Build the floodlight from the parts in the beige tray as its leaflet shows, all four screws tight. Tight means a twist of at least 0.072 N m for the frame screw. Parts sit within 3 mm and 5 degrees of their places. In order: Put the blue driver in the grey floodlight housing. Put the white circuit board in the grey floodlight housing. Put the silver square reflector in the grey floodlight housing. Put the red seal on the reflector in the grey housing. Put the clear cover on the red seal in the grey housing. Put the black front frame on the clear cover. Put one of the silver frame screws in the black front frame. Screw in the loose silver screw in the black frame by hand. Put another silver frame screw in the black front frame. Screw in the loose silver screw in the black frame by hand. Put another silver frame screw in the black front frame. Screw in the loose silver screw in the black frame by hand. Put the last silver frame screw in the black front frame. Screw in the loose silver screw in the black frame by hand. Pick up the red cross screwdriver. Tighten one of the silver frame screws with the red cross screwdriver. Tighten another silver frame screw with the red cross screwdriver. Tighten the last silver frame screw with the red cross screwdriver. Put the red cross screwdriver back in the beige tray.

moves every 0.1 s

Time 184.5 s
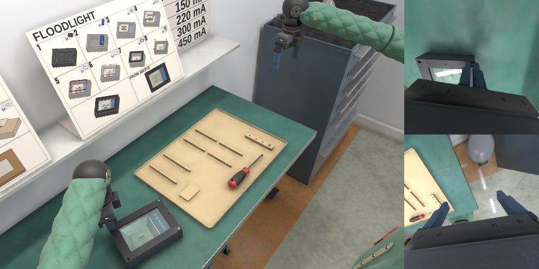C542 R579655520500600500575500566110e696637492 L429698371500600500468500595008e442637245

L501499500500553499500e498501505
L501499500500553499500
L501499500500553500500
L501499500500553500500e498501505
L501499500501553500500
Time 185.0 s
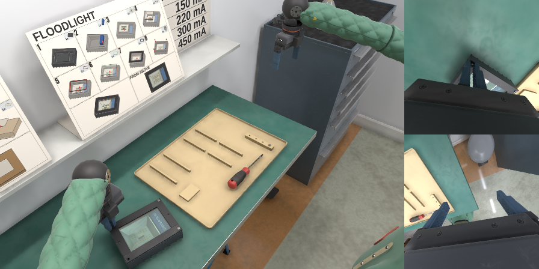C542 R579655520500600500575500566110e696637492 L429698371500600500565500576008e441638245

L501499500501553500500
L501499500500553500500e498500506
L501499500500553500500
L501499500500554500500
L501499500500553500500e498501506
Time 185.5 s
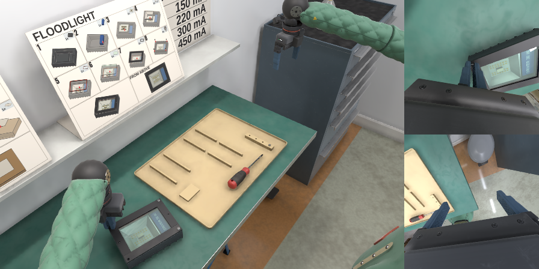C542 R579655520500600500575500566110e696637492 L429698371500600500599500486008e441640245

L501499500500553500500
L501499500500554500500
L501499500501554500500e498502506
L502499500501553500500
L502499500500554500500
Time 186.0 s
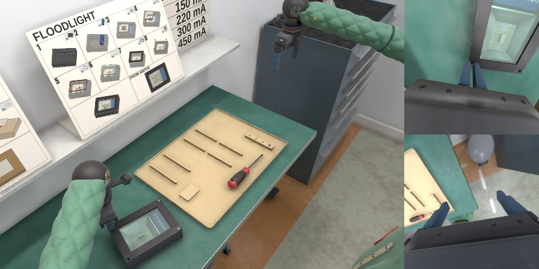C542 R579655520500600500575500566110e696637492 L429699371500600500539500408008e441641244

L502499500500555500500e497503508
L502499500500554500500
L502499500500553500500e498500506
L502499500500553499500
L502499500500554499500e498501506
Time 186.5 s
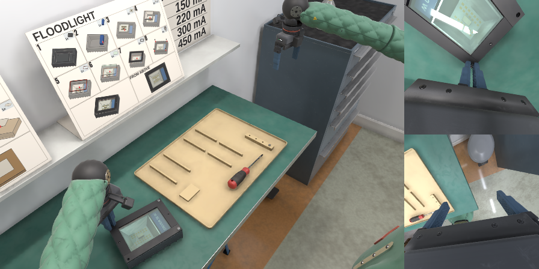C542 R579655520500600500575500566110e697637492 L429699371500600500442500419008e441642245

L502499500500554500500
L502499499500553500500
L502499499500543500506e498501507
L501498499500521500500
hold
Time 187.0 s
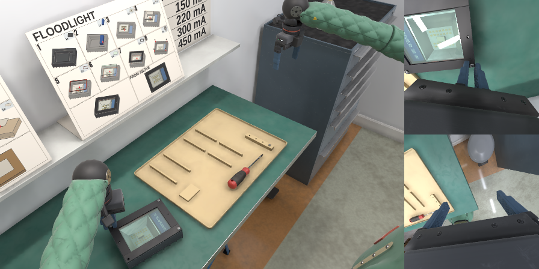C542 R579655520500600500575500566110e697637492 L429698371500600500403500476014e441643245

L501499500
L501499500500490500500
L501499499500469500500
L501498499500452500500e499497505
L501498500500446500500
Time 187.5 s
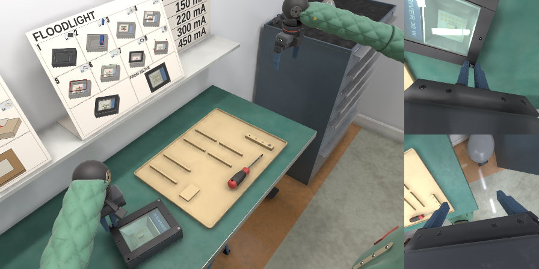C542 R579655520500600500575500566110e697637492 L429699371500600500428500431014e441642245

L501498500500446500500
L501498499500446500500e498498507
L501498499500446500500
L501498500500447500500e499495505
L500499500500446500500
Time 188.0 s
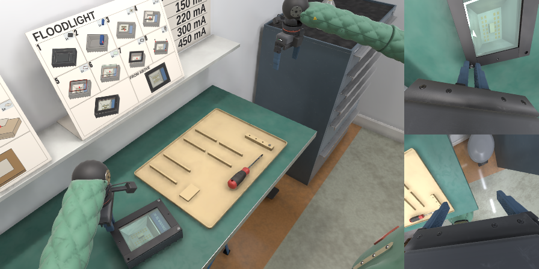C542 R579655520500600500575500566110e697637492 L429699371501600500521500402014e441641245

L500498500500446501500
L501499499500447501500e498499507
L501499499500446500500
L501498499500446500500e499495506
L501499499500447500500
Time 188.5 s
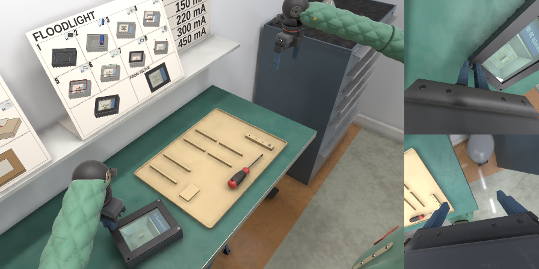C542 R579655520500600500575500566110e697637492 L429699371500600500594500467014e441640245

L501498500500446500500
L501498500500446500500e498497507
L501498499500448500500
L501498499500447500500e499495505
L501500499500447500500
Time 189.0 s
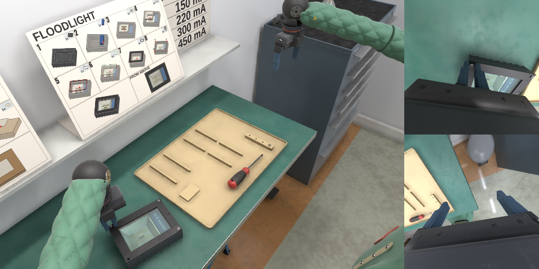C542 R579655520500600500575500566110e697637492 L429699371500600500577500564014e441639245

L500498500500446500500
L500498500500447500500e499496505
L501499499500447500500
L501498499500446500500
L501499499500446500500e498498507
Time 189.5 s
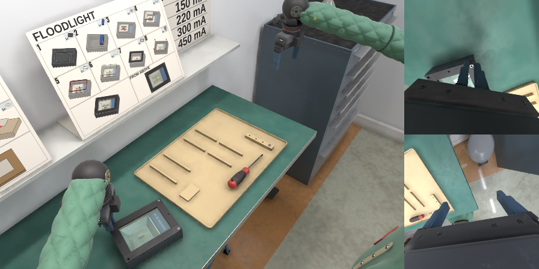C542 R579655520500600500575500566110e696637492 L429699371500600500486500599014e441638245

L501499500500447500500
L501498500500447500500e499494507
L501499499500447500500
L501497499500446501500
L501498499500447501494e499496506
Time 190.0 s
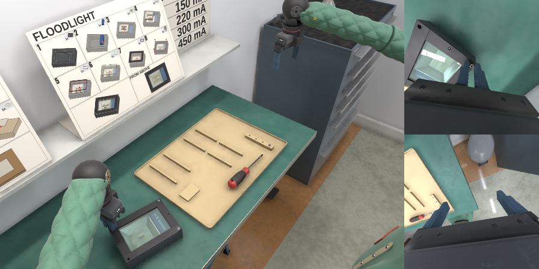C542 R579655520500600500575500566110e697637492 L429699371500600500408500540014e442637245

L501498500500464500500
L501499500500486500500
hold
hold
L501499500500501500497
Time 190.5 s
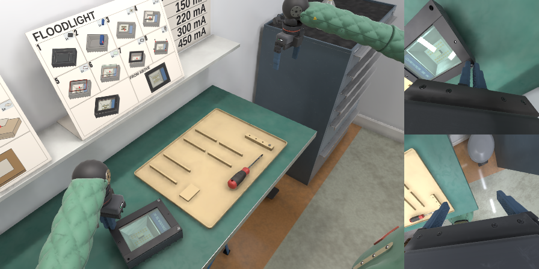C542 R579655520500600500575500566110e696637492 L429699371500600500402500519008e442636245

hold
hold
L501499500500522500500
L501499500500545500500e498502504
L501499500501553500500
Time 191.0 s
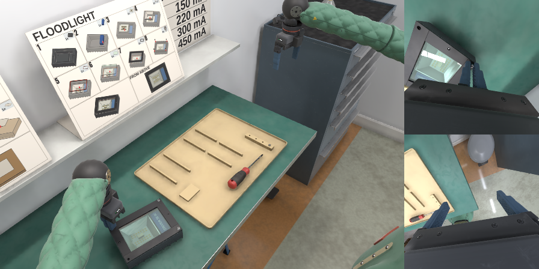C542 R579655520500600500575500566110e696637492 L429699371500600500420500559007e442636245

L501499500500553500500e498501504
L501499500500553500500
L501499500500554499500
L501499500500555499500e498502505
L501499500500554500500
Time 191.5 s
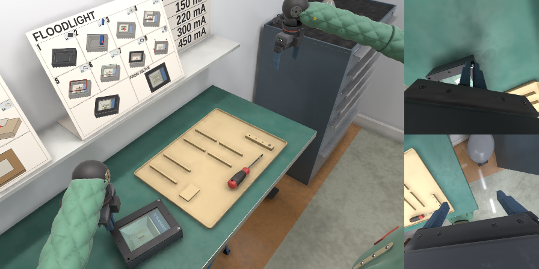C542 R579655520500600500575500566110e696637492 L429699371500600500509500600007e441638245

L501499500500553500500
L501499500500553500500e498501505
L501499500501554500500
L501499500500553500500
L501499500500553500500e498500506
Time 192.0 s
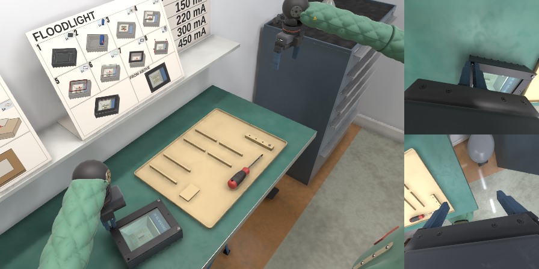C542 R579655520500600500575500566110e697637492 L429699371500600499589500545008e441640245

L501499500500553500500
L501499500500554500500
L501499500500553500500e498501506
L501499500501554500500
L501499500500553500500
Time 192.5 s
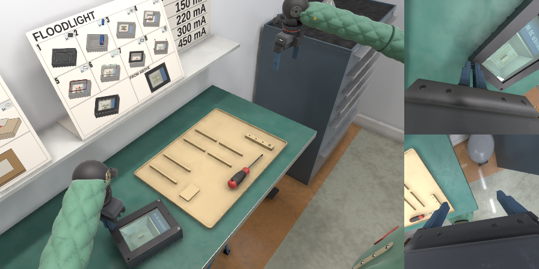C542 R579655520500600500575500566110e696637492 L429699371500600500585500447008e441640244

L501499500500553500500e498501506
L501499500500554500500
L501499500500553500500
L501499500500554500500e498501505
L501499500500552500500
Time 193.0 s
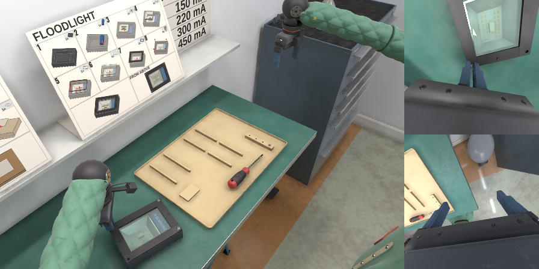C542 R579655520500600500575500566110e696637492 L429699371500600500499500400008e441641245

L501499500500554499500
L501499500500554499500e498502505
L501499500501554500500
L501499500501553500500e498502506
L501499500500554500500
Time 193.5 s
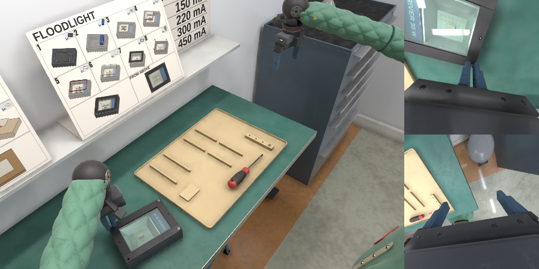C542 R579655520500600500575500566110e697637492 L429699371500600500414500449008e441643245

L501499500500543500505
L501499500501521500500
hold
L501498499500500500500
L501498499500489500500e499495506
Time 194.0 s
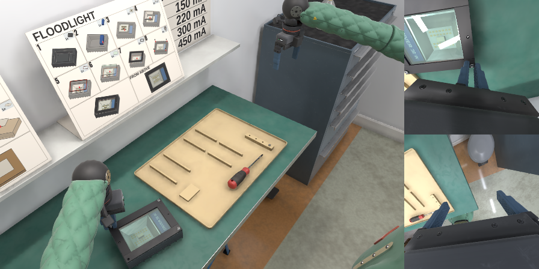C542 R579655520500600500575500566110e697637492 L429699371500600500403500474013e441644245

L501498499500468500500
L501498499500452500500
L501499500500448500500e498498507
L501499500500447500500
L501498499500446500500e498498508
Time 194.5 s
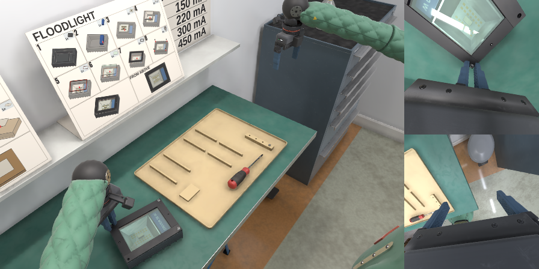C542 R579655520500600500575500566110e697637492 L429699371500600500461500408013e441642245

L501499499500446500500
L501498500500447500500e499495506
L501498499500446500500
L501497500500446500500
L501499500500447500500e498498507
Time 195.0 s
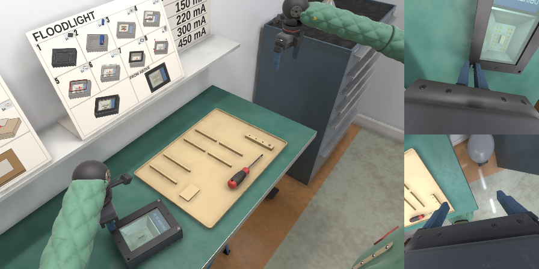C542 R579655520500600500575500566110e697637492 L429699371500600500558500418013e441641244

L500499499500446500500
L500498499500446500500e499496506
L501499499500447500500
L501498500500447500500
L501498500500447500500e498497507
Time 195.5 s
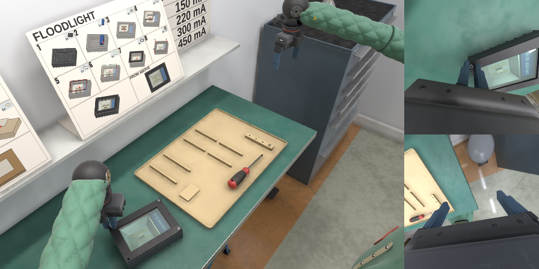C542 R579655520500600500575500566110e696638492 L429699371500600500600500507013e441640244

L501499499500446500500
L501498499500446500500e498497508
L501499499500447500500
L501498500500446500500e499494507
L501499499500448500500
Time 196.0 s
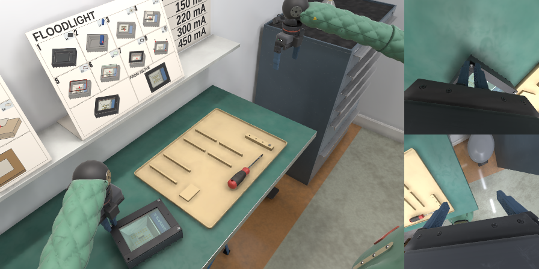C542 R579655520500600500575500566110e697637492 L429699371500600500546500589013e441639245

L500498499500446500500
L501498499500446500500e498498507
L501498500500447500500
L501498500500446500500e499495506
L501499499500446500500
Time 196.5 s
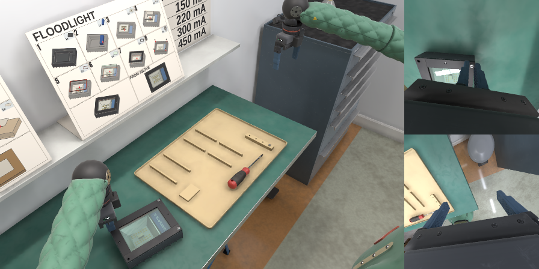C542 R579655520500600500575500566110e697637492 L429699371500600500448500585013e441637245

L501498499500446500500
L501498500500447500500e499495505
L500499500500448501494
L501498500500464501500
L501499499500485500500
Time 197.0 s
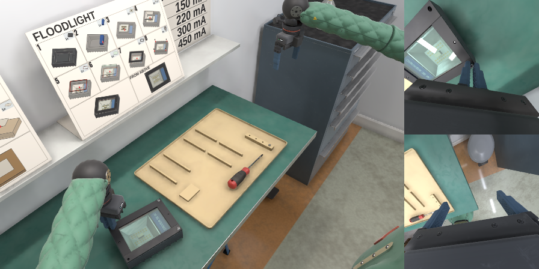C542 R579655520500600500575500566110e697637492 L429699371500600500402500520008e442636245

hold
hold
hold
L501499499500523500500
L501499499500546500500e498501506
L501499499500553500500
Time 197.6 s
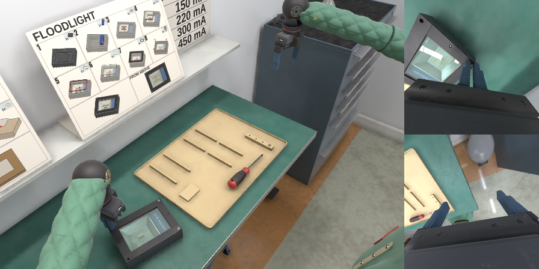C542 R579655520500600500575500566110e697637492 L429699371500600500413500550008e442637245

L501499499500554500500e498501506
L501499499500554500500
L501499499500553500500e498501505
L501499500500553500500
L501499500500553500500
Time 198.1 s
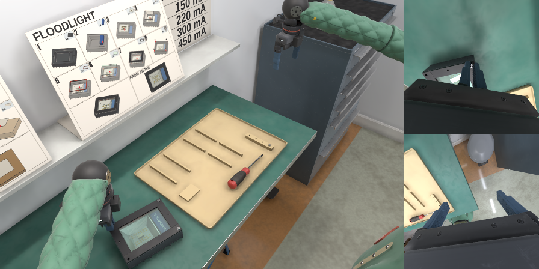C542 R579655520500600500575500566110e696637492 L429699371500600500499500600008e441638245

L501499500500553500500e498500506
L501499500500554500500
L501499500500554500500
L501499500500552500500e498501506
L501499500500554500500
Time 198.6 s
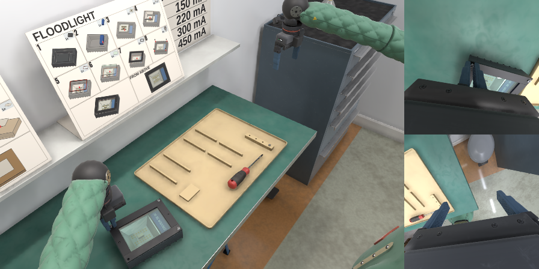C542 R579655520500600500575500566110e696637492 L429699371500600500585500553008e441639245

L501499500500553500500
L501499500500554500500e498501505
L501499500500553500500
L501499500500553500500
L501499500500552500500e498501506
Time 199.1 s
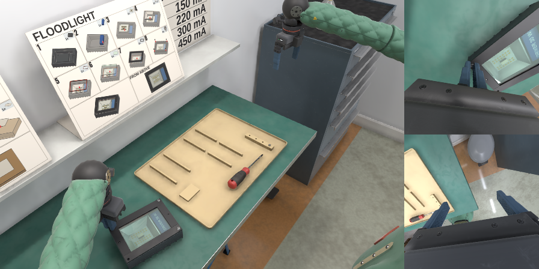C542 R579655520500600500575500566110e697637492 L429699371500600500590500456008e441641245

L501499500500553500500
L502499500500553500500
L502499500500554499500e498501505
L502499500500554499500
L502499500500555500500
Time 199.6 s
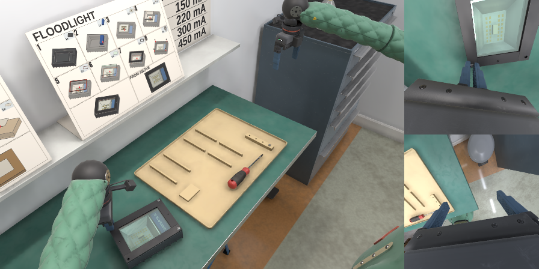C542 R579655520500600500575500566110e697637492 L428699371500600499510499401008e441641245

L502499500501554500500e498502506
L502499500501554499500
L502499500500554500500
L502499499500555500500e498501507
L502499499500554500500
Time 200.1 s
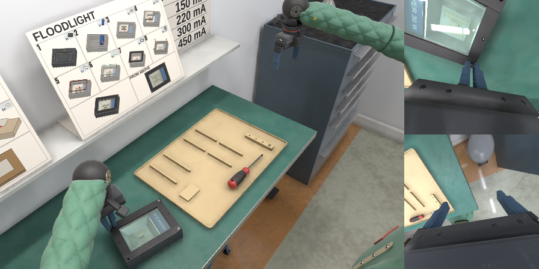C542 R579655520500600500575500566110e697637492 L429699371500600500420500440008e441643245

L502499499500543500505
L501499499500521499500
hold
L501498500500500500500
L501498500500489500500
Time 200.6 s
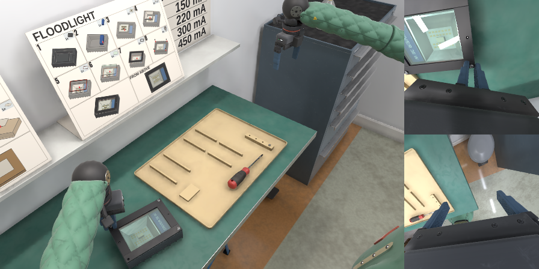C542 R579655520500600500575500566110e697637492 L429699371500600500403500476013e441644244

L501498500500468500500e498497508
L501498500500453500500
L501498499500447500500e499496505
L501499499500446500500
L501498500500445501500
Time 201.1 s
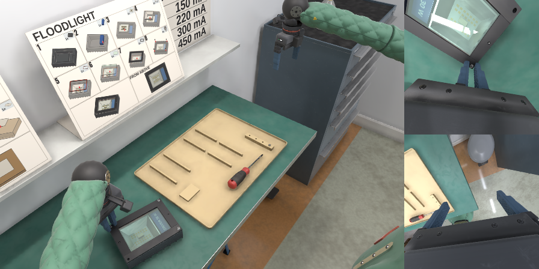C542 R579655520500600500575500566110e697637492 L429699371500600500452500412013e441642244

L501498500500447500500e498498508
L501499499500446500500
L501498499500446500500e499495506
L501499499500447500500
L501498500500447500500
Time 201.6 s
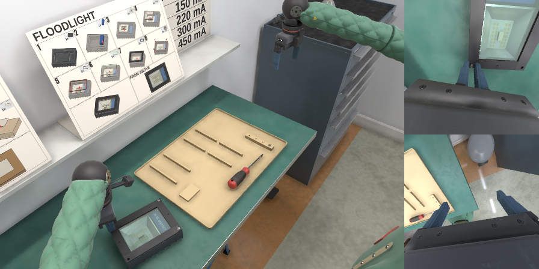C542 R579655520500600500575500566110e697637492 L429699371500600500550500413013e441641244

L501499500500446500500e498498508
L500499499500446500500
L501498499500447500500e499495506
L501498499500447500500
L501498500500447500500
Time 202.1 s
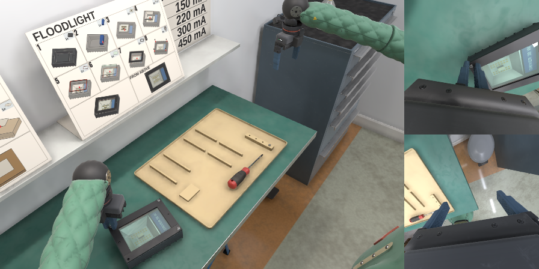C542 R579655520500600500575500566110e697637492 L429699371500600500600500497013e441640245

L500499499500446500500e498498507
L500499499500446500500
L501498500500446500500e499495506
L501499499500447500500
L501498499500447500500
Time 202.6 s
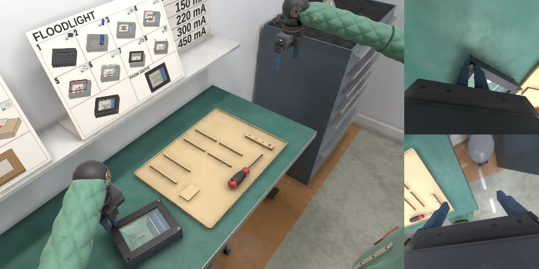C542 R579655520500600500575500566110e696638492 L429699371500600500554500584013e441639245

L501498499500447500500e498498507
L501498500500446500500
L501498500500446500500e499494506
L501499499500446500500
L501498499500447501500
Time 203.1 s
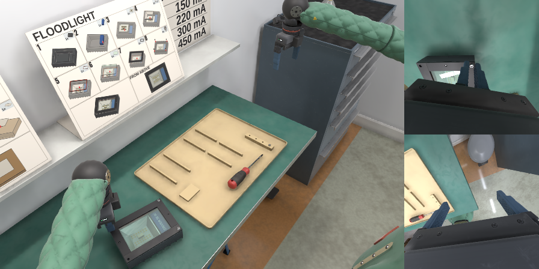C542 R579655520500600500575500566110e697637492 L429699371500600500457500590013e441637245

L501498500500446500500e498498507
L501499500500447500500
L501499499500447500494e499495506
L501498499500465500500
hold
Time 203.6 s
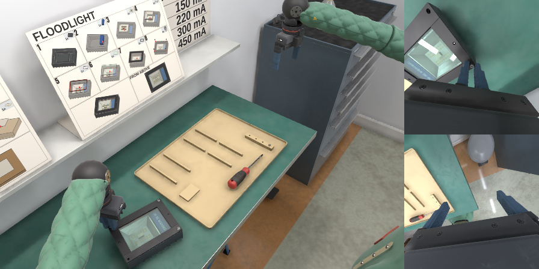C542 R579655520500600500575500566110e697637492 L429699371501600500402501521013e442636245

L501499500500498501500
L501499500
hold
L501499500500500500497
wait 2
L501499500501523500500
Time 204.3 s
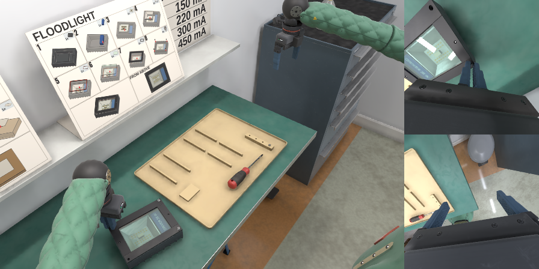C542 R579655520500600500575500566110e696637492 L429699371500600500403500524008e442636245

L501499500501546500500e498503505
L501499500500553500500
L501499500500554500500e498501506
L501499500500554500500
L501499500500553500500
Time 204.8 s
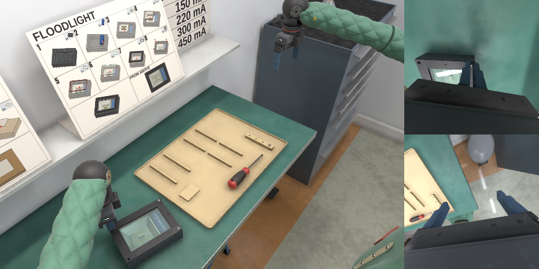C542 R579655520500600500575500566110e696637492 L429699371500600500468500595008e441637245

L501499500500553499500e498501505
L501499500500554499500
L501499500500554500500
L501499500500553500500e498501505
L501499500501553500500
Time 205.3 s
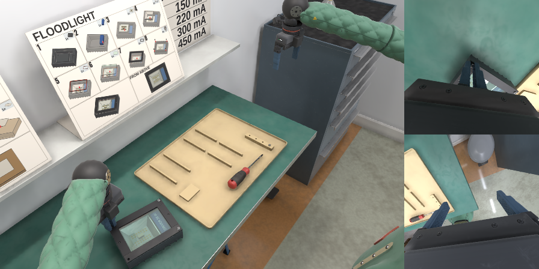C542 R579655520500600500575500566110e696637492 L429699371500600500564500577008e441639245

L501499500501554500500
L501499500500554500500e498501505
L501499500500554500500
L501499500500554500500
L501499500500554500500e498501506
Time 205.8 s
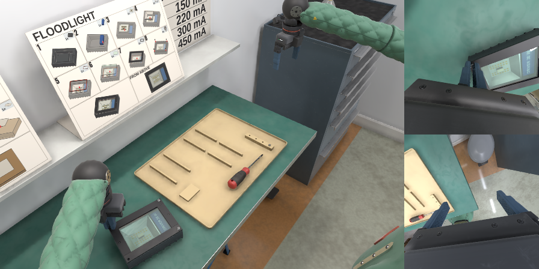C542 R579655520500600500575500566110e697637492 L429699371500600500599500485008e441641245

L501499500500553500500
L501499500501554500500
L501499500501554500500e498502506
L501499500500553500500
L501499500500553500500e498500506
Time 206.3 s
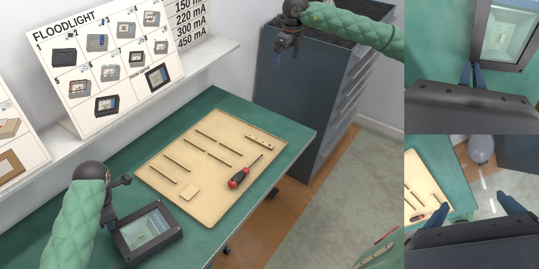C542 R579655520500600500575500566110e697637492 L429699371500600500538500408008e441641245

L501499500500553500500
L501499500500553500500
L501499500500554500500e498502505
L501499500501553500500
L501499500500554500500e498501505
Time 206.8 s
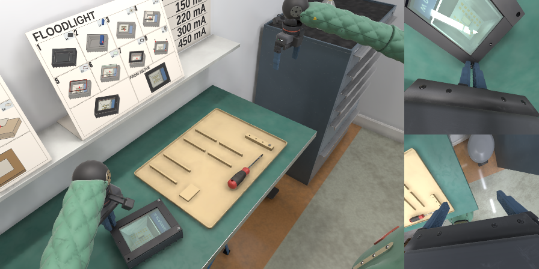C542 R579655520500600500575500566110e696637492 L429699371500600500442500419008e441642245

L501499500500553500500
L501499500500554500500e498501506
L501499500500543500500
L501499500500522500500
hold
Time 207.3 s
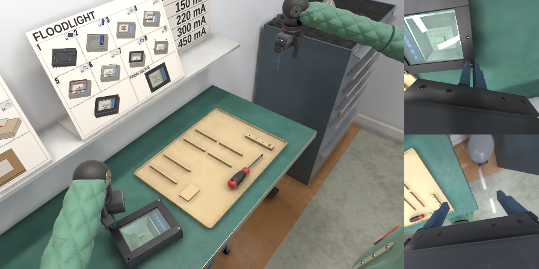C542 R579655520500600500575500566110e697637492 L429699371500600499403500476008e441643245

L501499500501500500500
hold
hold
L501499500500500500515
hold
hold
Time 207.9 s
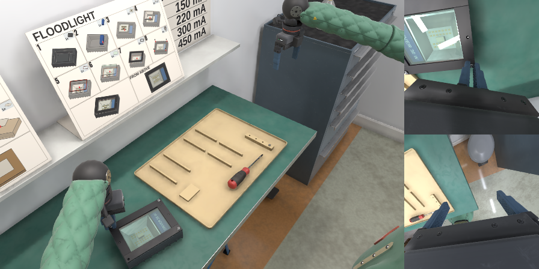C542 R579655520500600500575500566110e696637492 L429699371500600500403500476020e441643245

hold
L501498499
hold
L501495499
L502490500
L508487505500497500500
